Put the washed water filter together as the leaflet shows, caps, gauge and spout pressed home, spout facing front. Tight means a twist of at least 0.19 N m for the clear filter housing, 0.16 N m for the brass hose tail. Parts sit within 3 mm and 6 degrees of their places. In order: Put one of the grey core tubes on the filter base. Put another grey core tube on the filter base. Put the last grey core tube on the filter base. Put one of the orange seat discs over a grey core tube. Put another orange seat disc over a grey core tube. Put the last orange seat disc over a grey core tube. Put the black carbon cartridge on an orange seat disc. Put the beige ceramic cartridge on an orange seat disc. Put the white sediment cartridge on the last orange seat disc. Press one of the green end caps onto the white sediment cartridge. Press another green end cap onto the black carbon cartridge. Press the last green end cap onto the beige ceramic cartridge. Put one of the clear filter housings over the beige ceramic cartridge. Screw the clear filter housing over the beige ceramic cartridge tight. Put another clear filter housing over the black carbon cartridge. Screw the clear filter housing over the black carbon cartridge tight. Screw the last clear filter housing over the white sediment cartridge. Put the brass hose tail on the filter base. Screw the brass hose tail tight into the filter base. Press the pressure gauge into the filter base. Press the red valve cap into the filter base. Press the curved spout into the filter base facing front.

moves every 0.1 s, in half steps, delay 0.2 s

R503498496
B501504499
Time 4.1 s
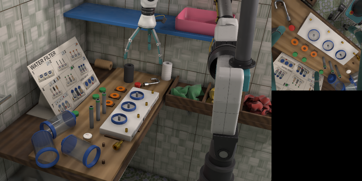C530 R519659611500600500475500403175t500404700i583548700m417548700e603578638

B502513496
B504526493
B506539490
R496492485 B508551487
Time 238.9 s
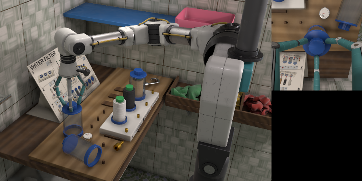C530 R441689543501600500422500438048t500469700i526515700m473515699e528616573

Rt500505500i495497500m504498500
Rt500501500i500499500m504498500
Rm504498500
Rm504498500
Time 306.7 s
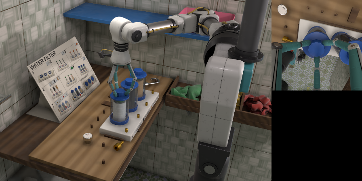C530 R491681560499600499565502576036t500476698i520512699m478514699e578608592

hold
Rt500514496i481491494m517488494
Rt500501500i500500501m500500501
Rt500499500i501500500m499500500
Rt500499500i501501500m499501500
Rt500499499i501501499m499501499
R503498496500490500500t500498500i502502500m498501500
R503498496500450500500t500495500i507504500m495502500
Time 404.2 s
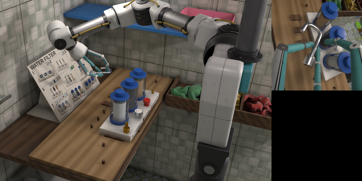C530 R466672585558576530549497413019t500486700i525515700m497505698e511588561

R443466377500490502500e446478425
R447470375498490502500e447476420
R450474373498488500500e450482414
R454478370500488500500e452492414
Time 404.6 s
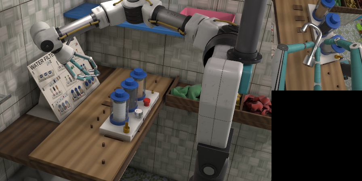C530 R455667565556576533555497416019t500486700i525515700m497505698e502583549

R457484368500488500500e454504414
R461490367500488500500e458510413
R467498366500488500500e459508405
R475510365500488500500e464502400
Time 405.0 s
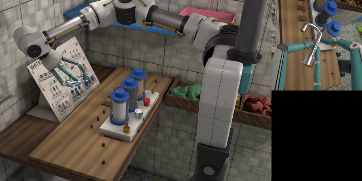C530 R447663544553576537561496421019t500486700i525515700m497505698e494582534

R483520366500490500500e470508403
R496540376500492500500
R510560392500494500500
R528584419
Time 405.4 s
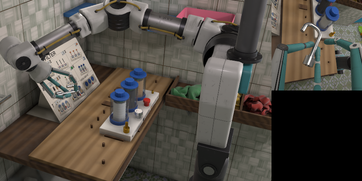C530 R442665521551576541566496425019t500486700i525515700m497505698e489583518

R542598446500498502500e495542495
R553612467e499546510
R557616480e498550512
R559622484e503564519
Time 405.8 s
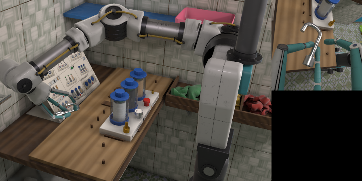C530 R446680508550576542568496426019t500486700i525515700m497505698e487590516

R559622486e504572517
R558618488
R556612488
R546594489
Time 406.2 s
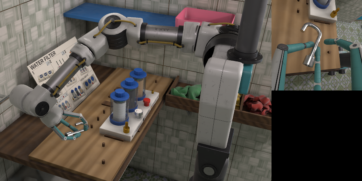C530 R456701506549576542568497426019t500486700i525515700m497505698e488601519

R534570489
R521542493
R513524496
R507510497
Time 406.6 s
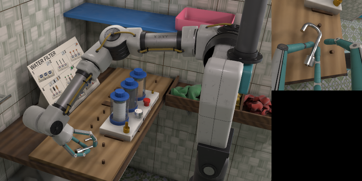C530 R463717504549576542568496426019t500486700i525515700m497505698e489609519

hold
hold
hold
hold
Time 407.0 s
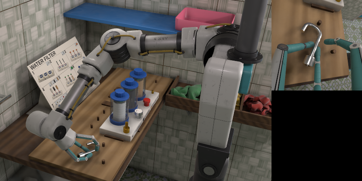C530 R464719504549576542568497426019t500486700i525515700m497505698e489610519

hold
hold
R502498500
hold
hold
R500498498
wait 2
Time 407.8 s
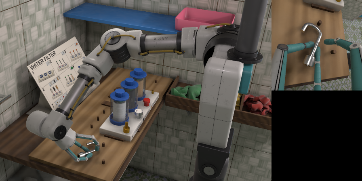C530 R464719504549576542568497426019t500486700i525515700m497505698e489610519

R500506498
R502512498e497510490
R502512498
hold
hold
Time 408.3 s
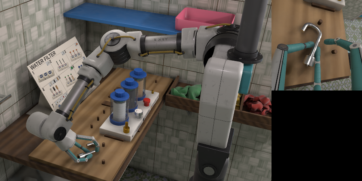C530 R464721504549576542568496426019t500486700i525515700m497505698e489611518

hold
Rt500496499m500494499
Rm499492499
Rt500496498m500490498
Rt500496498m501492498
Rt500496499m503495498
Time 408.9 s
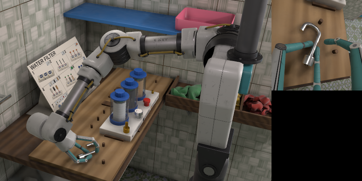C530 R464721504549576542568496426023t500479700i525515700m496501698e489611518

Rt500493500m504500499
hold
Rt500496502m499507502
Rt500499501m498505501
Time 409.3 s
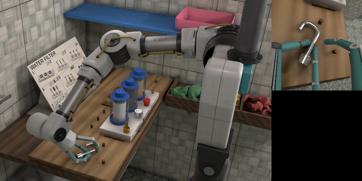C530 R464721504549576542568497426027t500472699i525515700m499497697e489611518

Rt500501500m498503501
hold
hold
R502482498498500502500
R502466498497500508500
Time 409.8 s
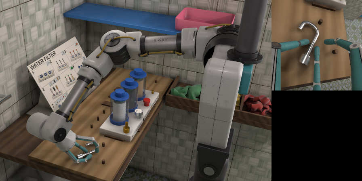C530 R464721505549576542568497426028t500471699i525515700m497502698e489611518

R498460502489502521500
R498468502483504532500
R495474503476506541500e534430602
R497478504473508545500
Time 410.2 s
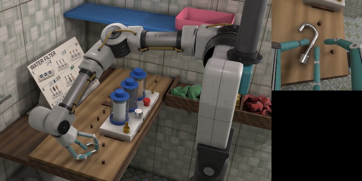C530 R463717505542583538567499426028t500471699i525515700m497502698e491604527

R499478504471508544500
R506478503471508544500
R514480502471508544500
R522482501471508544500
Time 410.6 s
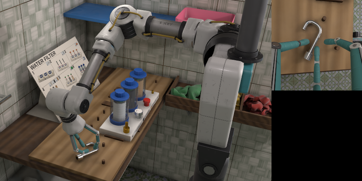C530 R461714505519596522564505423028t500471699i525515700m497502698e499594545

R528486500469508544500
R530490500467508544500e612540617
R530496502468508542500e627562615
R527502506468508542500
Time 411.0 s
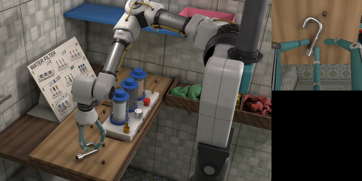C530 R464712504494600504558507419028t500471699i525515700m497502698e514593565

R519504509468508542500
R513510510468506538500
R505512509473504532500
R499512508480504523500
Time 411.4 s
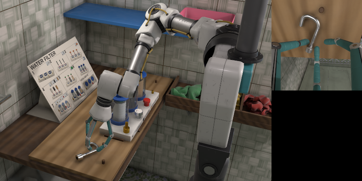C530 R466713505471595487553504415028t500471699i525515700m497502698e536605580

R497506504490502515500
hold
hold
hold
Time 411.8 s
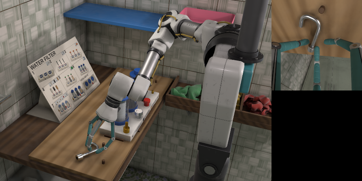C530 R465714505461590479551503414028t500471699i525515700m497502698e545611584

Ri494496501m493503501
Rm494503500
Ri494496500m494503500
Ri493496499m494504500
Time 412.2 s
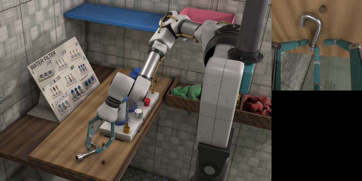C530 R465714505460589479551503414028t500471699i520512700m492504698e546611584

Ri492496499m493504501
Ri493496499m493504501
Ri493496499m492504501
Ri493496499m493504501
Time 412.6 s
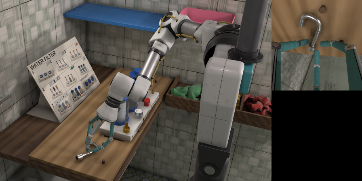C530 R465714505461589479551503414027t500471699i512507699m485509699e546611584

Ri493496499m493504500
Ri495497499m495503500
hold
hold
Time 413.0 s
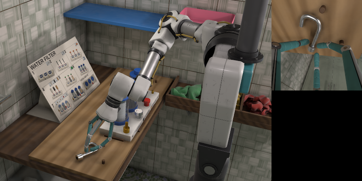C530 R465714505461589479551503414028t500471699i504502698m476513699e546611584

R499514496
R497530493
R497540493
R497538495
R501526496
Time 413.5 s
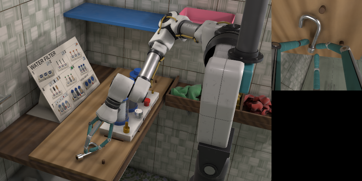C530 R464718505461590479551503414028t500471699i503502698m475514699e544614583

R501512496
hold
hold
hold
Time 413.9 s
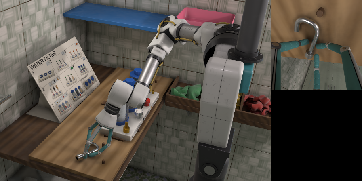C530 R464722505461589479551503414028t500471699i503502698m475514699e544616583

Rt500504501
hold
Rt500505501
Rt500506500
Rt500507500
Rt500507500
